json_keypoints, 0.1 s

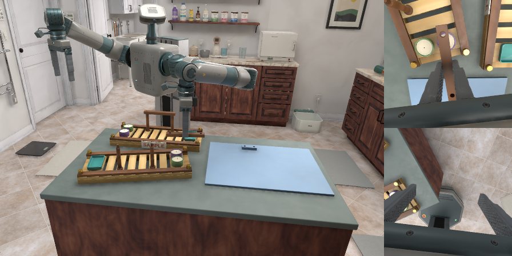R 603 2 318, 0 0 -100, 0 -100 0, 128. L 412 603 149, 0 0 -100, -74 -67 1, 19. Base. Camera 1192 1304 636, -70 -59 -40, -66 75 2
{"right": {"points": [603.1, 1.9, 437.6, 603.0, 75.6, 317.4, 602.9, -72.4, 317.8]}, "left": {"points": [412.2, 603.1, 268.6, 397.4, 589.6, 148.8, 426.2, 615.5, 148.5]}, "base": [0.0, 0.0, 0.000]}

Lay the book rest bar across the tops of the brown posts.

{"right": {"points": [603.1, 1.8, 437.5, 603.0, 75.5, 317.3, 602.9, -72.5, 317.7]}, "left": {"points": [480.9, 578.1, 284.1, 473.7, 571.3, 164.1, 488.1, 585.2, 164.1]}}
